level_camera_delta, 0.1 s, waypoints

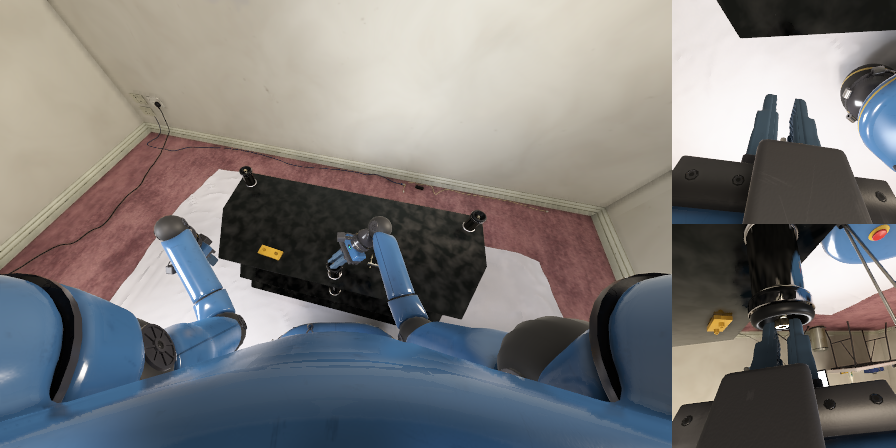R -8 770 305, -66 71 -25, 35 0 -94, 12. L -450 755 311, 0 100 0, 89 0 -46, 16. Base. Head 0 58. Camera 1318, 0 85 52, 100 0 0

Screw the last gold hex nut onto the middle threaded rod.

R500504500500502500488 L501500500 B500500500 E505500
